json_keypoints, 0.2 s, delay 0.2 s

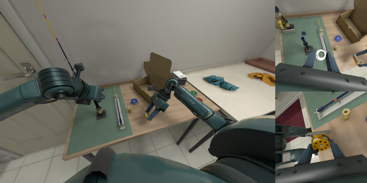R 379 -175 77, -16 62 -77, 95 -11 -29, 51. L 458 56 215, 54 -25 -80, -43 -90 0, 31. Base. Head -17 41. Camera 110 -25 517, 72 -22 -66, -30 -95 0
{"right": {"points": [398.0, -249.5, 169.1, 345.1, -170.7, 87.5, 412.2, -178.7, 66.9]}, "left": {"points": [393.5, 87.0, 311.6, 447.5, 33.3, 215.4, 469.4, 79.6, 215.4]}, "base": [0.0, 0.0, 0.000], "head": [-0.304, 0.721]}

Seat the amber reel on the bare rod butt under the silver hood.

{"right": {"points": [420.3, -172.0, 163.4, 365.6, -68.4, 123.0, 409.8, -79.5, 81.6]}, "left": {"points": [390.7, 128.3, 339.3, 449.3, 81.1, 243.1, 465.8, 123.5, 243.1]}, "base": [0.0, -0.2, 0.000]}
